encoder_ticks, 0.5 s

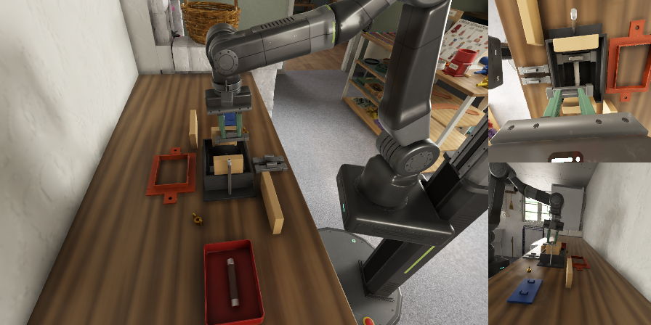R joints -16 30 75 0 79 88, 552 74 120, -6 -2 -100, 95 31 -7, 31. Torso joints 462. Base. Camera 435 614 502, 11 -74 -67, -98 -17 3
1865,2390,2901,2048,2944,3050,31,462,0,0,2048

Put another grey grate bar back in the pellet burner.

1867,2431,2895,2048,2909,3048,21,462,0,0,2048
